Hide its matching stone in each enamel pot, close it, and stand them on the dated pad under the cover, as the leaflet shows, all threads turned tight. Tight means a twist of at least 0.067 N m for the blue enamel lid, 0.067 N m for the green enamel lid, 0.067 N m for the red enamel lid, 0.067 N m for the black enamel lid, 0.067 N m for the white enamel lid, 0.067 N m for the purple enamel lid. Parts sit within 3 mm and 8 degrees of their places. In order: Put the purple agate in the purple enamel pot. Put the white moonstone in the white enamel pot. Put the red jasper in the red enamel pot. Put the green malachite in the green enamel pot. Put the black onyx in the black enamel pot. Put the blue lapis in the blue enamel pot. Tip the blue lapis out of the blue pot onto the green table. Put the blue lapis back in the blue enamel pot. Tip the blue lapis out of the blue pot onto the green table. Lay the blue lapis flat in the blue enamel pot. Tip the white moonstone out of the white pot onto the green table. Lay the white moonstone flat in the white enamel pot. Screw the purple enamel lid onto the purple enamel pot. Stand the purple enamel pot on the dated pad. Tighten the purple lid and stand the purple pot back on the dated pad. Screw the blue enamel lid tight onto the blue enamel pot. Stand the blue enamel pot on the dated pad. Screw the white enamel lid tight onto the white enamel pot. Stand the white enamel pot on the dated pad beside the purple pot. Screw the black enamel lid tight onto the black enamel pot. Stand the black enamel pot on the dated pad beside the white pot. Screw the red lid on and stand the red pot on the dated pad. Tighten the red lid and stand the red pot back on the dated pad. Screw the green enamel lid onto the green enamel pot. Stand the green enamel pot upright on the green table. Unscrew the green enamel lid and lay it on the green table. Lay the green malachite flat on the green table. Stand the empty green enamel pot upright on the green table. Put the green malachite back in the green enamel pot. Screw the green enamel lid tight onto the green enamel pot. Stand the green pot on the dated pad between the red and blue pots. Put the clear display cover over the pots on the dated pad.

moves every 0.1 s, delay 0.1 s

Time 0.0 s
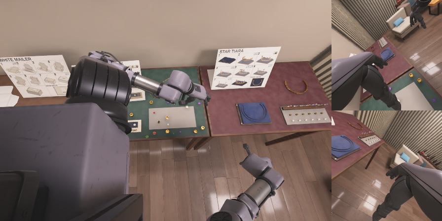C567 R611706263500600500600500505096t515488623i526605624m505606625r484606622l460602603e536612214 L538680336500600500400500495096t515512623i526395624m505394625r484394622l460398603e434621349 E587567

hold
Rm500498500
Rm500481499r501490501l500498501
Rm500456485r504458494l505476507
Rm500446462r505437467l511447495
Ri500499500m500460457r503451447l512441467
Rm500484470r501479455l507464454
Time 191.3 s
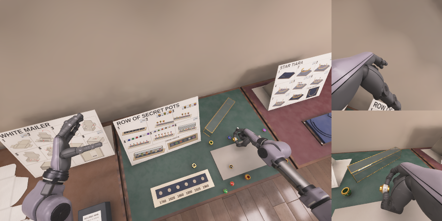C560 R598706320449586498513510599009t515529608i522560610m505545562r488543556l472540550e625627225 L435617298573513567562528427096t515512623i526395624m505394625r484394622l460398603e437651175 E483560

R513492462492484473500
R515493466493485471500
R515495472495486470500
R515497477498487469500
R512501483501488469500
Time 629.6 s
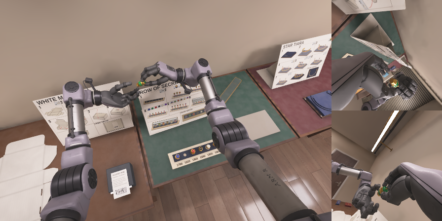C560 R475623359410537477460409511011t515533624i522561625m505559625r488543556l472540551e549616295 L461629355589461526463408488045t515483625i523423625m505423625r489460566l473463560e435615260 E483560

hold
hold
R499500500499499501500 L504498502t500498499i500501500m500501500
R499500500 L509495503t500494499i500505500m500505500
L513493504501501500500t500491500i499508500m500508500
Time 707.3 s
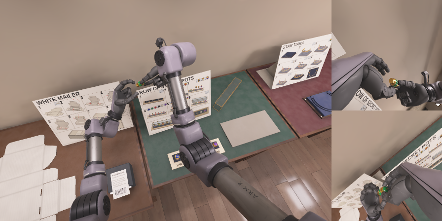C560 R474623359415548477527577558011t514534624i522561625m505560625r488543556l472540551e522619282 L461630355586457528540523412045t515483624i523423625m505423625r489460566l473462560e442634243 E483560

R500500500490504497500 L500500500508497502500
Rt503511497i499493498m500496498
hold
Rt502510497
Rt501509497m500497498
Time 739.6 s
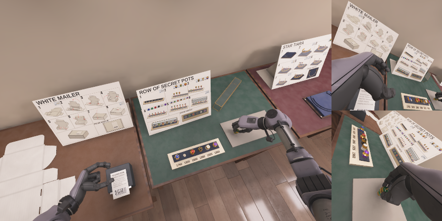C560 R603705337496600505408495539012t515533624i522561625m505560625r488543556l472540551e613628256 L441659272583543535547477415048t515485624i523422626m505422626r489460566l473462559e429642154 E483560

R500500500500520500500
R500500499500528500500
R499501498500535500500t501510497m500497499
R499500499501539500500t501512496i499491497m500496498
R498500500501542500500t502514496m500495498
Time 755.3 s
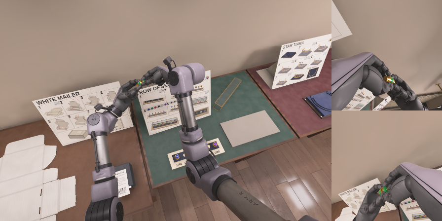C560 R474623358414547481494527596012t515533624i522560625m505560624r488543555l472540551e528631272 L467626357587459528518473405016t515470624i522439625m505439625r488459560l473462554e451638240 E483560

R501501500531485509500 L500499501477511493500t501486496i500506498m500506498r500499498l500499498
R501501500530485509500 L500499501477511494500t502487496
R501501500529486509500 L500499501478511494500t503490497m500505498r500499497
R501501500528487509500 L500500501479511494500t502493498i500504499m500504499l500499498
R501501500526488508500 L500500500480510495500t502492498r500499498
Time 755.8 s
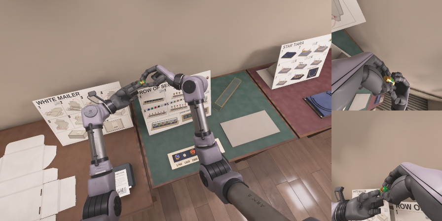C560 R474623358412543483468472591012t516534624i522561625m505560625r488543555l472540551e540638270 L467626357588460528496437423014t514469624i522440625m505440625r488457558l472461553e450635244 E483560

R501501500523489507500t500513496i500491497 L500499500482509496500
R501501500520490506500 L499499501485507496500
R500501500517492505500 L499499501488506497500t501494499m500503499
R500501500513494504500 L500499501491505497500r500501500
R500500500507496502500t500510497i500492498 L500499500495503498500i500503499r500501501
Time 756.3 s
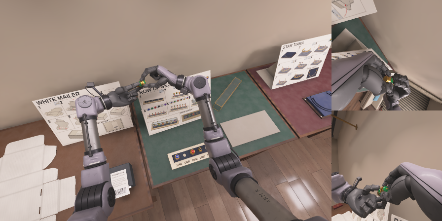C560 R474623358410540483460438568011t515534624i522561625m505560625r488543555l472540551e549637274 L467626357588461527481419444015t514469624i522440625m505439625r488457556l472460551e446630249 E483560

Rt500509498i500493498m500497499 Lt501495499i500502500m500502499l500500501
Rt500508498 Lt501496499i500501500r500501502l500501502
R500501500500500500500 Li500502499r500501502
Ri500494498 Lt501497499i500502499r500501503l500501502
Rt500508498m500498499 Lt501498499l500501502
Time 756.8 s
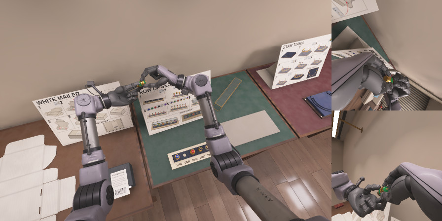C560 R474623358410540482459435564012t515533625i522561625m505560625r488543555l472540551e550636276 L467626357588461526479418447016t515469624i522439626m505438625r488459559l473461553e445629251 E483560

Rt500507498i500495498 Lt501496499
R501500500 Lt501494499i500503500m500504499
Lt501492498i500504499m500505498r500499499l500499499
R501500500t500508498i500494499m500497499 Li500505499r500499498l500499498
R501500501t500509497 L500500500t500494498r500499497
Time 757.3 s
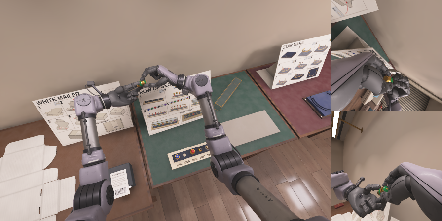C560 R475623358410540482459435564012t515533625i522561625m505560625r488543555l472540551e550636276 L467626357588461526479418447015t515469624i522439626m505439625r488458560l473461554e445629251 E483560

Ri500493498 Lt500496499i500503499m500504499
Lr500501500
R501499500t501507498i500494498 L500500500
Lm500504498
Rt501509497 Li500502499r500500501l500500501
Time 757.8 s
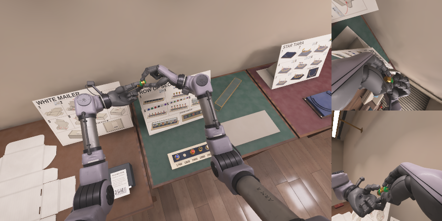C560 R475623358410540482459435564012t515533624i522560625m505560625r488543555l472540551e550635276 L467626357588461526479418447015t515469624i522439625m505439626r488459558l472461553e445629251 E483560

hold
hold
R501500500t501510497i500494498m500496498 Lt500494498
R502499500t501511497i500493498 Li500503499m500505498l500500499
R502499501m500495498 Lt501493498r500499499
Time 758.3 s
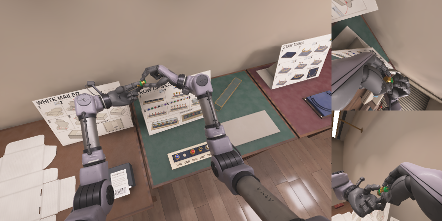C560 R475623358410540482459435564012t514533624i522560625m505560625r488543555l472540551e550636276 L467626357588461526479418447015t515469624i522439625m505439625r488459559l473461554e445629251 E483560

R502499501 Lt501493498i500504499r500499498l500499498
Rt502512497 Lt501492498m500506497
Rm500496498 Lt500493498m500506497r500499498
R500500500 Ll500500499
Rt501510497
Ri500494498m500497498
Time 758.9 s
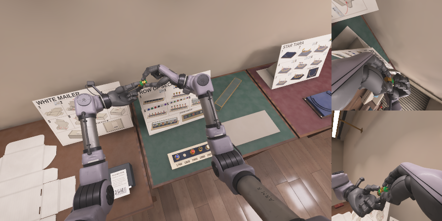C560 R476623359410540482459435564012t515533624i522560625m505560625r488543555l472540551e551635276 L467626357588461526479418447011t516467623i521441625m505439625r488457556l472460551e445628251 E483560

Rt501509498m500497499 Lt499494499
hold
hold
Rt502509497i500495498 Lt499495499i500501500
Lt499496499m500505498
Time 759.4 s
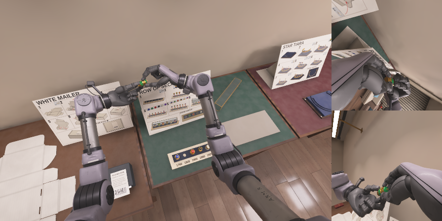C560 R476623359410540482459435564012t514533625i522560625m505560625r488543555l472540551e551635276 L467626357588461526479418447012t515467624i521442625m505439625r488457556l472460551e445628251 E483560

Rt502508498i500496499m500498499 Lt499498499i500499500m500504498r500501501l500500501
Rt502509498i500495499m500497499 Lt499499499m500503499r500501502l500501502
Rt502511497i500494498m500496498 Lr500501503
L501499500l500501502
Rt501510497 L502499501r500501502
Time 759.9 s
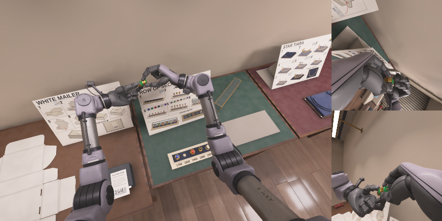C560 R476623359410540482459435564012t515533624i522560625m505560625r488543555l472540551e551635276 L467626357588461526479418447013t515468624i522440625m505439625r488458558l473461553e445628251 E483560

L503499501
L503499501
Rt502512496i500493498m500496498 L504498501
Rt502515496i500492498m500495498 Lt500497500
Rt502517494i499491497m500494497 L503498501t500496499i500501500
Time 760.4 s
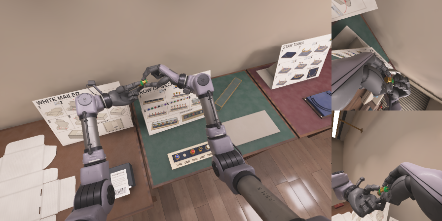C560 R476623359410540482459435564012t515533624i522560625m505560624r488543555l472540551e551635276 L468626357588461526479418447014t514469624i522440625m505440625r488459560l473461554e445628251 E483560

Ri499490497m500493497 Lr500500499
Rt502516495 L502499500t500496499
L502499500
hold
hold
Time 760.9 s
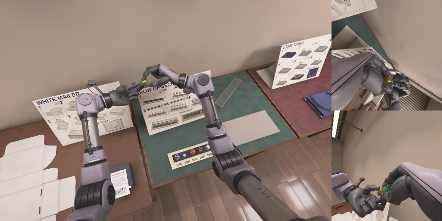C560 R476623359410540482459435564011t515534624i522560625m505560624r488543555l472540551e551635276 L468625357588461526479418447014t514469624i522440625m505440625r488459559l473461554e446628251 E483560

Rt502515495i500492497m500495498
Rt502514495
Rt502514496
hold
Rt503517495i499490497m500494498 Lt500497500i500501500
Lt500499500m500501500
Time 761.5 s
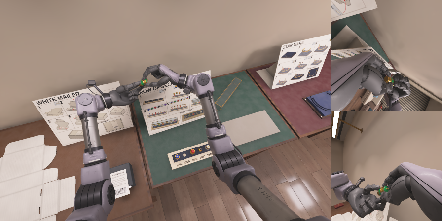C560 R476623359410540482459435564011t515534624i522560625m505560624r488543555l472540551e551635276 L468625357588461526479418447014t514469624i522440625m505440625r488459559l473461554e446628251 E483560

Rt502516494 L503498501t500500499i500499500m500499500
Rt502515495i499491497 Lt500500499
Rt502513496m500495498 L503498501t500499500m500501500
Rt501508498i500494498m500497499 L503499501i500501500
L503499501
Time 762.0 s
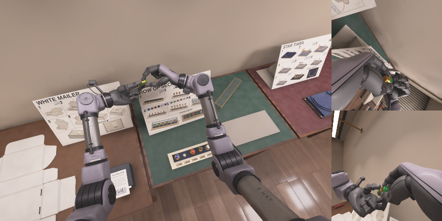C560 R476623359410540482459435564011t515534624i522561625m505560625r488543555l472540551e551635276 L469625358588461526479418447017t514470624i522438625m505438625r488459559l473461554e446628251 E483560

Rt501508498 L503499501m500502499
L502499500t501497499i500502499
L502499500m500502499
Li500502499
Lt500496499m500503499
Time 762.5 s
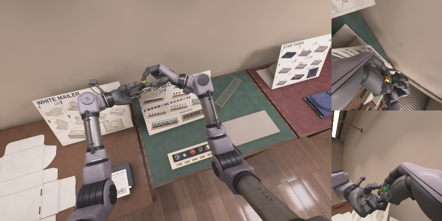C560 R476623359410540482459435564012t515533625i522560625m505560625r488543555l472540551e551635276 L470625358588461526479418447017t514471624i522439625m505438625r488459559l473461554e447628251 E483560

hold
Rt501511497i500494498 Li500503500
Rt501512496i500493498m500496498
Lt501495499
Lm500504499
Rt501513496i500492497 Li500503499
Rt501514496i500491497m500495498
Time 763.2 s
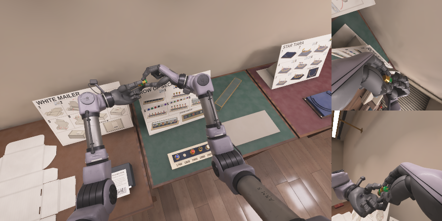C560 R476623359410540482459435564012t515533624i522561625m505560624r488543555l472540551e551635276 L470625358588461526479418447017t514470624i522439626m505438625r488459559l473461554e447628251 E483560

Rt501515495m500494498 Lt501497500m500502500r500501507l500501506
Rt501516495 Lt501494499i500504499m500503499r500501506l500501504
Lt501493499r500500501l500500501
Lt501492498i500505499l500500498
Lt501491498r500500497l500500498
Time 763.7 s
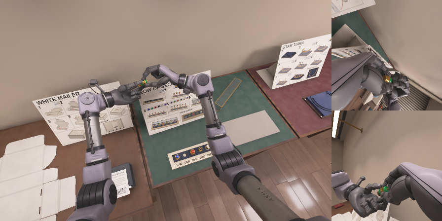C560 R476623359410540482459435564011t515534624i522560625m505560625r488543555l472540551e551635276 L470625358588461526479418447016t514470624i522439625m505439625r489460564l473462558e447628251 E483560

Rt501514495 Li500506498m500504498r500500497l500500498
Ll500500498
Lt501492498i500505498r500499497l500500498
R500500500 Lt501494498i500503499m500503499l500499498
R501500500 Li500504499r500499498
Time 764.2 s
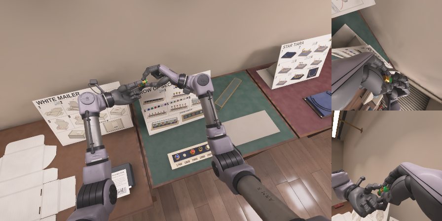C560 R476623359410540482459435564011t515534624i522560625m505560625r488543555l472540551e551635276 L470625358588461526479418447016t514470624i522440625m505439625r488459559l473462554e447628251 E483560

R502499501t501513497i500492498m500495498 Lr500499499l500499499
R502499501t501510497i500493498m500496498 Ll500499499
R502499501
R502499501t501509497i500494498m500497498
R502499501m500497499
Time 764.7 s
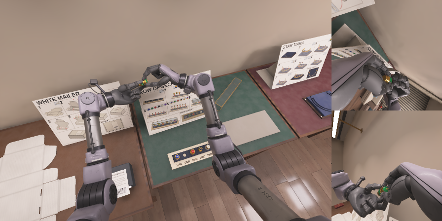C560 R477622359410540482459435564012t515533624i522561625m505560625r488543555l472540551e551635277 L471624358588461526479418447016t514470624i522439625m505438625r488458557l472460552e447628251 E483560

Rt501510497 L499500500t501492498m500504498
Rt501513496i500492497m500495498 Lt501491498i500506498m500505498r500499499l500500499
Rt502515495i500491497m500494497
hold
hold
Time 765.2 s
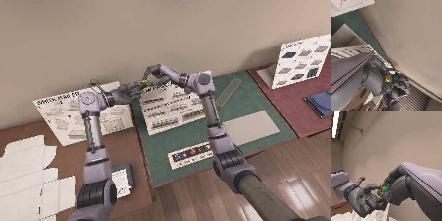C560 R477622359410540482459435564012t515533624i522560625m505560625r488543555l472540551e552635277 L471624358588461526479418447016t514469624i522439625m505438625r488457556l472460551e447628251 E483560

hold
R499500500t501516495 Lt500496499i500503499m500503499
R498501499 Lt500500499i500500501m500501500
Rt501513496i500492497m500496498 Lt500501500i500499500m500499500
R499501500499500499500t501510497i500494498
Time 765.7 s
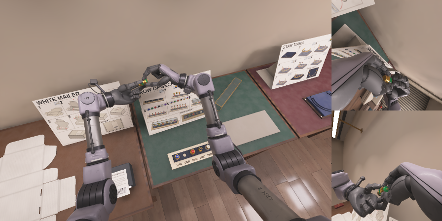C560 R476622359410540482459435564011t515534624i522560625m505560624r488543555l472540551e551635277 L471624358588461526479418447017t514471624i522439626m505438626r488457556l472460551e447628251 E483560

R499500500494503498500 L500500500504498502500t500501500i500499499m500499499
R499499500488506497500i500493498 L500500500509496503500t500501500i500499500m500499500
R500500499481509495500t502511497 L501500499515493504500t500503500i500497500m500497500
R500500500476511494500t502513496 L501500499518492504500
R499499500474512493500t502514496i500491498m500494498 L500500500520491505500t500501500
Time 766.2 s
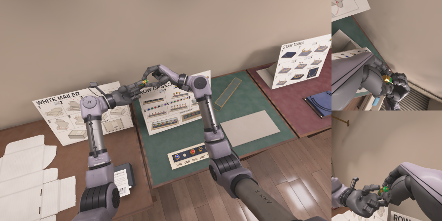C560 R476623359411541482462452579012t515533624i522560625m505560624r488543555l472540551e549637274 L471625358588461526487426434023t514473624i522436625m505434625r488457556l472460551e449630249 E483560

R499499500475511493500t502516495i500491497 L499500500519491505500
R500498501478510494500t502517494i499490496m500493497 L500500500517492504500i500499500r500501502l500501502
R500499501483508495500t502515495m500494497 L500500500513494503500i500498500r500502504l500501503
R499499501490505497500i500492497 Lt501500500m500499500r500501505l500501505
R499500500 L500500500503499501500r500501505l500501505
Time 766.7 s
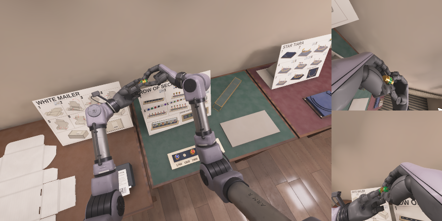C560 R476622359412543481474489596011t515534624i522560625m505560624r488543555l472540551e540638270 L471624358588460526502448415025t514473624i522433625m505433625r488458559l473461554e452635244 E483560

Rt502510497i500494498m500496499 Lr500501505
Rt502511497i500493498
Lt500500501i500502500m500502500r500501503l500500502
Rt501511497 Lt500497501i499505500m500505500
Lt500496500i499505500
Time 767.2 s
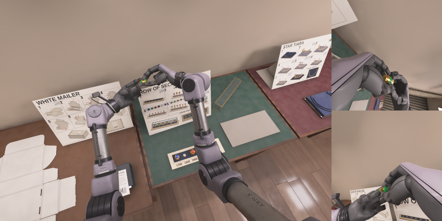C560 R476622359412543481475490596012t515533624i522560625m505560625r488543555l472540551e539637270 L471624358588460526502449414025t515473624i522434625m505433625r489460566l473462559e452635244 E483560

Lt500497500i500502500m500502500
Rt501510497i500494498m500497498 Lt500495499i500502499m500502499r500500499
Lt501491497i500504498m500504498r500500497l500500498
Lt501489497i500505499m500505498
Rt502510497 Lt501492498i500504499r500500497l500500497
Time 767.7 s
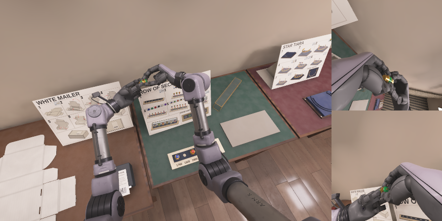C560 R476622359412543481475490596012t514533624i522560625m505560624r488543555l472540551e539637270 L471625358588460526502449414017t515469624i522438625m505436625r489460564l473462558e452635244 E483560

Rt502511497m500496499 Lr500500497
Ri500493498m500495499 Lr500500497l500500498
Rt503512497 Lr500500497l500500498
Rt503511497 L500499500499500500500r500499497l500500498
R500500500504498501500 L500499500496501499500
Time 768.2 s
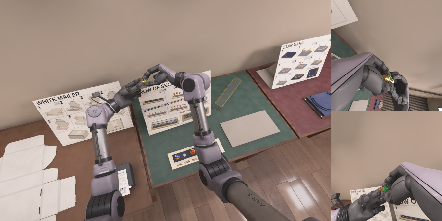C560 R476622359412543481475490596012t515533624i522560625m505560625r488543555l472540551e539637270 L471625358588460526502448414017t515469624i522438625m505436625r489460559l473462555e452635244 E483560

R500500500509495503500 L500499500493503498500r500499498l500499498
R500501500514493504500t501509497i500494498m500497498 L500500500489505497500r500499498l500499498
R500500500518492505500m500498499 L500501500487506496500i500504499l500499498
R500500499521491506500t500508497i500495498 L500501500484507496500r500499499
R501500500523490506500t500510497i500494498 L500500501483508496500r500499499l500499499
